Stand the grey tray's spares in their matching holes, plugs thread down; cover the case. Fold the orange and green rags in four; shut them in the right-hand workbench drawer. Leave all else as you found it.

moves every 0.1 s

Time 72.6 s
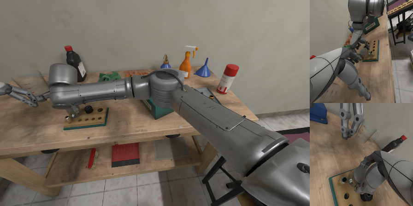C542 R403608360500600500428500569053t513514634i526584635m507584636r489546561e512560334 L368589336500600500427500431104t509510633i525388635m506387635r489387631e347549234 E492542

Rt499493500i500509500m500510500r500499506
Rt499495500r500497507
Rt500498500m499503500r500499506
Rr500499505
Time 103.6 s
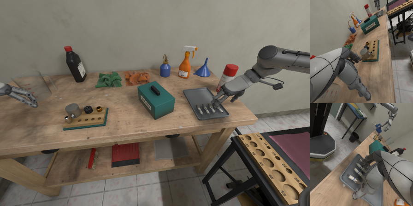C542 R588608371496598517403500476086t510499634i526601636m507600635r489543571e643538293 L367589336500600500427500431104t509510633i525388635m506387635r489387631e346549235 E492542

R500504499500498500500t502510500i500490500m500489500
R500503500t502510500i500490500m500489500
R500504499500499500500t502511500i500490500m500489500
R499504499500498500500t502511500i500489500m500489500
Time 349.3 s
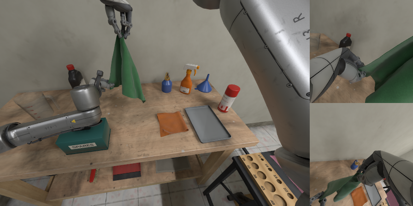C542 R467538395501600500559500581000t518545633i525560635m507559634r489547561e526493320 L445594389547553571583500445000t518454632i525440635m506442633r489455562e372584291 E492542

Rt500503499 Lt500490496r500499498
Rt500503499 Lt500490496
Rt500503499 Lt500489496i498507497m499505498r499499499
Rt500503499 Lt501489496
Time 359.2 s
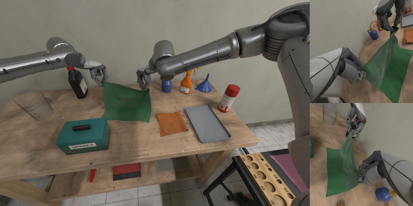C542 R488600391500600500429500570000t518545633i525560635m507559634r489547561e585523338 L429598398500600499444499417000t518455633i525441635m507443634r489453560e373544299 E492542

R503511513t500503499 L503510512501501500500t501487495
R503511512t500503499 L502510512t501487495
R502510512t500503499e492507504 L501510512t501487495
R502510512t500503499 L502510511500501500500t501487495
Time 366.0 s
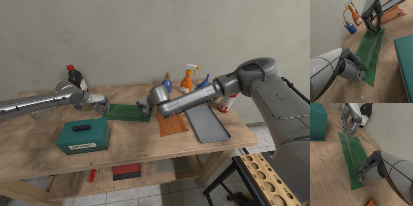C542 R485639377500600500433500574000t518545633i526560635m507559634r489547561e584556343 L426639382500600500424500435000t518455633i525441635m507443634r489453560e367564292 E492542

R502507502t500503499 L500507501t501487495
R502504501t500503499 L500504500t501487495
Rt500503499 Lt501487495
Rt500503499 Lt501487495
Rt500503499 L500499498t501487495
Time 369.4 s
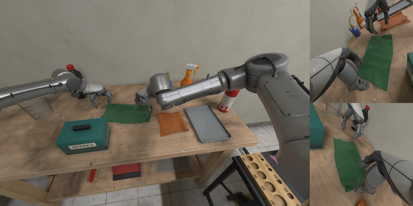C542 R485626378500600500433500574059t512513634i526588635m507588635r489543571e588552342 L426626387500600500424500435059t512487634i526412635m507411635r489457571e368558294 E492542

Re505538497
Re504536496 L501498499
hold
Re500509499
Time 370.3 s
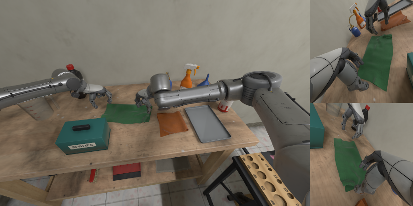C542 R485626378500600500432500574060t512513634i526589635m507589635r489543571e590565341 L426626387500600500424500435059t512487634i526411635m507411635r489457571e368558294 E492542

R494500499500495500500 L505499503500505500500
R491501499500493501500 L507500506500508500500m500497500
R488503498500491501500t500499500 L509500508500510500500
R487503498501490500500 L510500509500511500500
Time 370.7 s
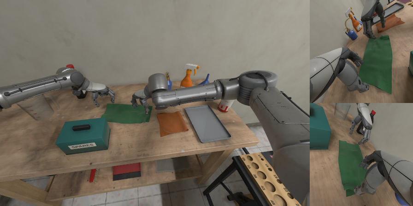C542 R480627378500600500424500565066t512510634i526592635m507592635r489543571e587565341 L429627390500600500416500446066t512490634i526408635m507408635r489457571e372560298 E492542

R487502499501490500500 L510499509500512499500
R487502498500489501500 L510499509500512499500
R487502498500489501500 L509500508500511500500
R487502498500490501500 L509499508501511500500
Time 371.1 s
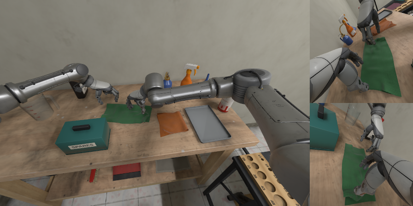C542 R474628378499600500415499552067t512509634i526592635m507592635r489543571e583564343 L432627394501600500408501461066t512490634i526408635m507408635r489457571e379563305 E492542

R487503498500490501500 L510499509501511500500
R487502498501490501500 L510500509500511500500
R487502499501490500500 L511500509500511500500
R487502498500490500500 L514500508500511500500
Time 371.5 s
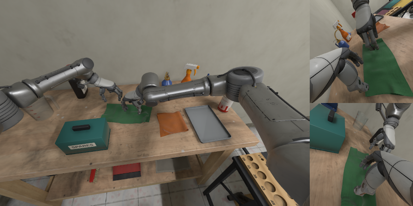C542 R468630377499600501408499538067t512509634i526592635m507592635r489543571e577563344 L437627399502600500402502478066t512490634i526408635m507408635r489457571e388565312 E492542

R487502499500490501500 L515502506500511500500
R487502498500490501500 L520503504500511500500
R487502498500490500500 L524505503501510500500e533502518
R487503498501490500500 L526506501501509500500
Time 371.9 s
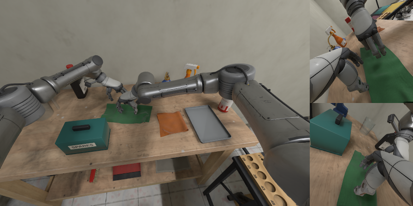C542 R462632377498600500403499524067t512509634i526592635m507592635r489543571e571561345 L445630401502600500400502494066t512490634i526408635m507408635r489457571e400567318 E492542

R487503498501490501500 L527507499500508500500
R487506498500490501500 L527509499500507500500
R487509498500490500500e479504501 L524511499500506500500
R490513498500493500500e482508500 L517515498501505500500
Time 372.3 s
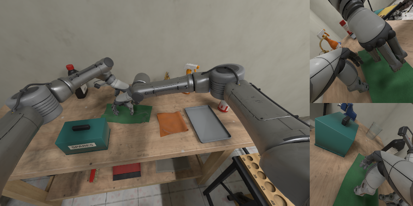C542 R456635377498600500400498509067t512509634i526592635m507592635r489543571e563562346 L456634402503600499400503504066t512490634i526408635m507408635r489457571e410569322 E492542

R495516499500496500500e488511499 L510517498
R499515498 L504516498
R500512498 L501514497
R500509498 L501510497
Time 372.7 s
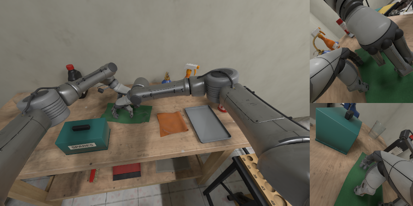C542 R455641376498600500400498507067t512509634i526592635m507592635r489543571e560565345 L458641402503600500400503506066t512490634i526408635m507408635r489457571e415573323 E492542

R501507499 L500507498
R501503499 L500502498
hold
hold
Rt500502500i500498500m500498500 Lt500499500i500502500m500502500
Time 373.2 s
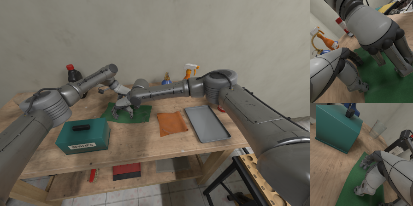C542 R455643377498600500400498507066t512510634i526591635m507592635r489543571e559567346 L457643402502600500400502506065t512490634i526409635m507409635r489457571e416574324 E492542

Ri500499500m500499500 Li500501500m500501500
Rt500508500i500496500m500496500r500501499 Lt500492499i500504500m500504499r500500499
Rt501515499i499493500m500493499r500500497 Lt501485499i499507500m500507499r500500497
Rt501519499i499491500m500491499 Lt501481498i499509500m500509499
Rt501518498i499491500m500492499r500500497 Lt501482498i499509499m500509499r500500497
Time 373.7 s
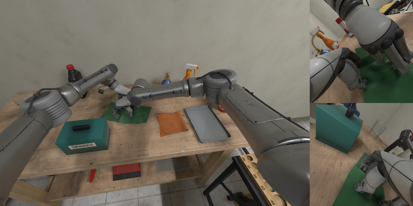C542 R455643377498600500400498507049t514520634i525585635m507585635r489543569e559567346 L457643402502600500400502505048t514480633i525415635m507415634r489457569e416574324 E492542

Rt501515498i500491499m500491499r500500497 Lt501486498i500509499m500509499r500500497
Rt500512498i500491499m500491499r500500497 Lt500489498i500509499m500508499r500500497
Rt500509498i500491499m500492499r500500497 Lt500492499i500508500m500507500r500499497
Rt500508498i500492499m499493499r500501497 Lt499493499i500507499m500506499r500499497
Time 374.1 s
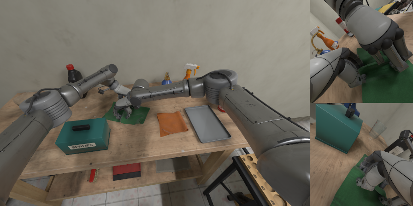C542 R455643377498600500400498507022t516536631i525574634m507574633r489543565e560567345 L458643402503600500400503506021t516464631i525427634m507426634r489456565e416574323 E492542

Rt499506499i500493499m499495500r500501497 Lt499494499i500506499m500506499r500499497
Rt499506499i500494499m500495499r500501497 Lt499494499i500506499m500506499r500499497
Rt499505500i500495500m500496500 Lt499495499i500505500m500505500
Rt499505499i500496499m500496499r500501498 Lt499495499i500504500m500504500r500499498
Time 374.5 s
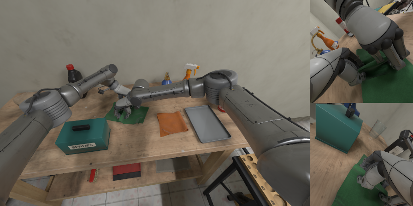C542 R455643377498600500400498507009t517542631i525567634m506568633r489545562e560567345 L458643402503600500400503506009t517458631i525433634m507433633r489455562e416574323 E492542

Rt499505499i500496500m500496500 Lt499495499i500504500m500504500r500499499
Rt499505499i500496500m500496500r500502499 Lt499495499i500504499m500504499r500498499
Rt499504499i500496500m500496500 Lt499496499i500504499m500504499
Rt499504499i499496499m500496499 Lt499495499m500504499
Rt499505499i499495499m500496499 Lt499495499i499504500
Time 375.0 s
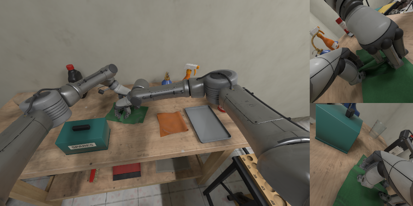C542 R455643377498600500400498507003t518545631i525564634m507563633r489547560e560567345 L458643402503600500400503506003t518455631i525436634m507436633r489453560e416574323 E492542

Rt499506498m500496499 Lt499495499
Rt500506498i500495499 Lt499494498i499505499m500504499
R501500499t500507498i500494499m500496499 Lt500493498m499505499
Rt500507498 Lt500493498i500505499
Rt500507498i499494498m500495499 Lt500493498
Rt500508497i499493498 Lt500492498i499506499m500505499
Rt500509497m500495498 Lt500492497i499506498m500506498
R501497499t500509497m499495498 L501497498500501500500t500491497
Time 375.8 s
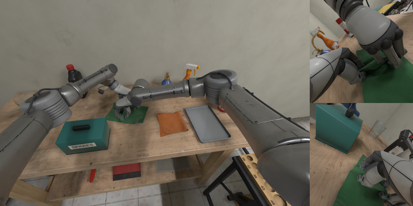C542 R455643377498600500400498507002t518544632i525562635m507562634r489547560e560567346 L458643402503600500400503506002t518456632i525438635m506437634r489453560e416574323 E492542

R501494499t500509497 L501494498t500490497i499506498m500506498
R500489499t500509497m499494498 L500489497t500491497i499506498
R500485498501501500500t500510497i499493498 L500484497500501501500t500490497m500506498
R500483497t500510497 L500482497t500490497i499507498
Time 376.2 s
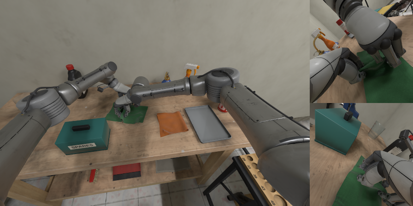C542 R455639377498600500400498507001t518544632i525562635m506561634r489547560e561564345 L458639402502600500400502507002t518456632i525438635m507438634r489453560e415572323 E492542

R501483497500501501500t500510497 L501483497500501500500t500490497
R501484498t500511496i498492497m500494497 L501483497t500490496m500507497
R501484498t500511496 L501484497t500489496i499508498e502491502
R501484497t500511496 L501484496t501489496e501489503
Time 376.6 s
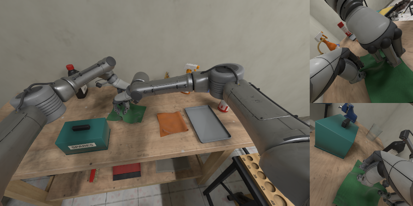C542 R455632376497600500400497508001t518545632i525562635m506561634r489547560e562561346 L458632402502600500400502508002t518456633i525438635m507438634r489453560e413569323 E492542

R501484497t500511496 L501483496t501489496
R502484496t500511496 L501483495t501488496m499508497
R502484496t500511496e499489501 L501484495t501488496
R502485496t500511496 L501484495500499500500t501488496
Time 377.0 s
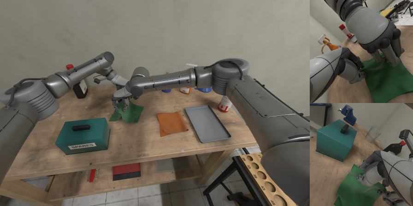C542 R456625375497600500400497508001t518545632i525562635m506561634r489547560e564556346 L458625401502600500400502508002t518456633i525439635m507438634r489453560e409565323 E492542

R501484496500499499500t500511496 L501484496t501487495i499508497
R502484495t500511496 L501484496t501487495
R503484495500499500500t500511496 L502485495500499500500t501487495
R503485496t500511496 L501484495t501487495
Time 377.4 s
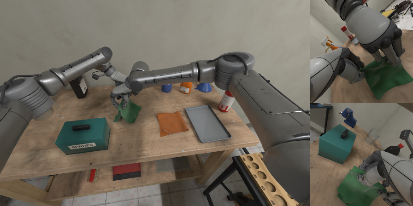C542 R457620374498600500400498507001t518545632i525562635m506561634r489547560e565552346 L458620400502600500400502507001t518456633i525439635m507438635r489453560e406562322 E492542

R502485496500499500500t500511496 L501484495500499500500t501487495
R501484495500499500500t500511496 L502484495t501487495
R502484495500499500500t500511496 L501484495500499499500t501487495
R502485495500499500500t500511496 L501484494t501487495
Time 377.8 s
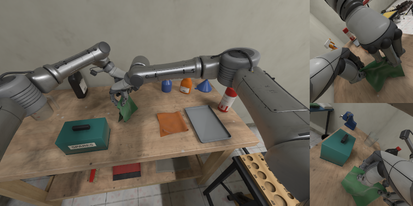C542 R457613373497600500400497506001t518545632i525562635m506561634r489547560e567548346 L459612398503600500400503505001t518456633i525439635m507438635r489453560e403559321 E492542

R502485494500498500500t500511496 L501485494500499500500t501487495e498491499
R502485493t500511496 L501486493500498500500t501487495
R503487491499499500500t500511496 L501486491500498500500t501487495
R502488489499498500500t500511496 L501488488499498500500t501487495
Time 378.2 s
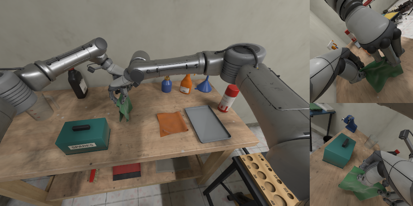C542 R458607370497600500400497503001t518545632i525562635m506561634r489547560e568545346 L459607395503600500400503503001t518456633i525439635m507438635r489453560e399555319 E492542

R502489488500497500500t500511496 L500489487500498500500t501487495
R502491487t500511496 L500491486500498500500t501487495
R502493485500498500500t500511496e502493499 L499493485500498500500t501487495
R501496484500497500500t500511496e502495499 L499496484500497500500t501487495
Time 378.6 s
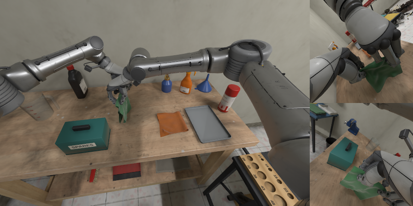C542 R459603366497600500400497501001t518545632i525562635m506561634r489547560e570542345 L459603391502600500400502500001t518456633i525439635m507438635r489453560e392553315 E492542

R501497484500497500500t500511496 L499498483500497500500t501487495
R501499484500497500500t500511496 L499499484500498500500t501487495
R502499484500497500500t500511496 L499499484499498500500t501487495
R502500484t500511496 L500499484499497499500t501487495
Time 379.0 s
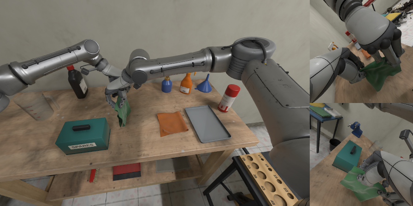C542 R459603358497600500400497495001t518545632i525562635m506561634r489547560e571541345 L458603383502600500400502495001t518456633i525439635m507438635r489453560e386553311 E492542

R502500484500498500500t500511496 L499499484500497499500t501487495e489497493
R501500483500497500500t500511496 L499500484500498500500t501487495
R501500483499497500500t500511496 L499499484500498500500t501487495
R501500484499497500500t500511496 L499500484500497500500t501487495
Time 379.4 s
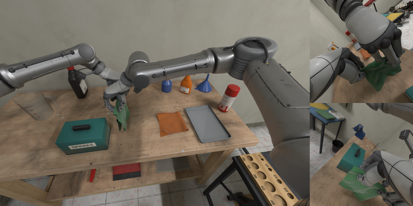C542 R459603352497600500400497492001t518545632i525562635m506561634r489547560e572541345 L457603377503600500400503491001t518456633i525439635m507438635r489453560e380551306 E492542

R501500484500497500500t500511496 L500500484500497500500t501487495
R502500484500497500500t500511496 L499500484500498500500t501487495
R502500484t500511496 L499500484500498500500t501487495
R502500486500498500500t500511496 L499499486499498500500t501487495
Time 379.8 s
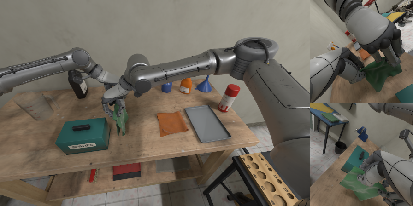C542 R460603345497600499401497488001t518545632i525562635m506561634r489547560e573541345 L457603370502600500401502488001t518456633i525439635m507438635r489453560e375550302 E492542

R501500488500498500500t500511496 L500499488499498500500t501487495
R501500491t500511496 L501499491t501487495
R501500493500499500500t500511496 L501500493500499500500t501487495
Rt500511496 Lt501487495
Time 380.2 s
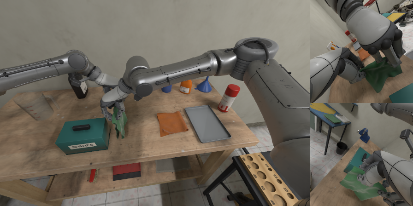C542 R460604342498600500401498486001t518545632i525562635m506561634r489547560e573541345 L456603367503600500401502485001t518456633i525439635m507438635r489453560e373550300 E492542

Rt500511496 Lt501487495
Rt500511496 Lt501487495
Rt500511496 Lt501487495
Rt500511496 Lt501487495
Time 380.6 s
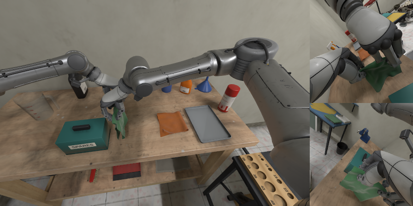C542 R460604342498600499401498486001t518545632i525562635m506561634r489547560e573541345 L456604366503600500401503485001t518456633i525439635m507438635r489453560e373550299 E492542

Rt500511496 Lt501487495
Rt500511496 Lt501487495
Rt500511496 Lt501487495
Rt500511496 Lt501487495
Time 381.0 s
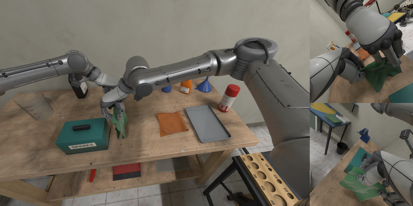C542 R460604342498600499401498486001t518545632i525562635m506561634r489547560e573541345 L456604366503600500401503485001t518456633i525439635m507438635r489453560e373550299 E492542

Rt500511496 Lt501487495
R500500498t500511496 L500500499t501487495
R499503498t500511496 L499503498t501487495
R498507498t500511496 L497507498t501487495
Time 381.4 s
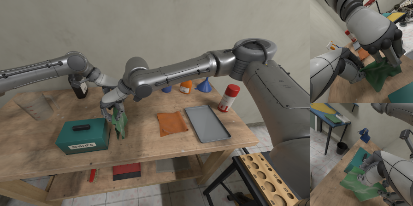C542 R459605341498600500401498486001t518545632i525562635m506561634r489547560e572542345 L456605366503600500401503485001t518456633i525439635m507438635r489453560e373550299 E492542

R497511498t500511496e495505501 L496510498t501487495
R500511499t500511496 L500511499t501487495e502505503
R507508500t500511496 L507508500t501487495
R513505501t500511496 L513505501t501487495
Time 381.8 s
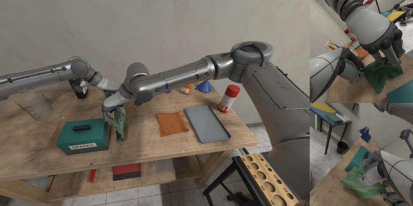C542 R460610342498600499401498486001t518545632i525562635m506561634r489547560e573544345 L457610367503600499401503485001t518456633i525439635m507438635r489453560e373552299 E492542

R517503501t500511496 L517504501t501487495
R516502501t500511496 L517501501t501487495
R515503500t500511496 L515502500501500500500t501487495
R514504500t500511496 L514504500t501487495
